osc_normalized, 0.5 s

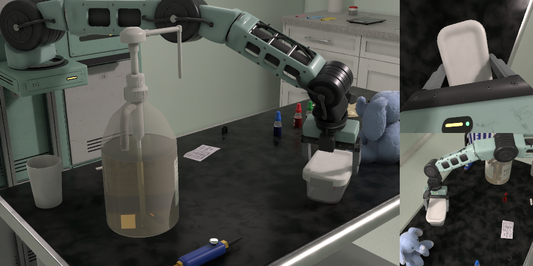R 791 309 964, -15 33 -93, 91 42 -1, 97. Camera 1456 -608 1458, -73 59 -35, 63 78 -1

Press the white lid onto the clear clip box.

[0.006, -0.003, 0.052, 0.000, 0.000, 0.000, -0.60]
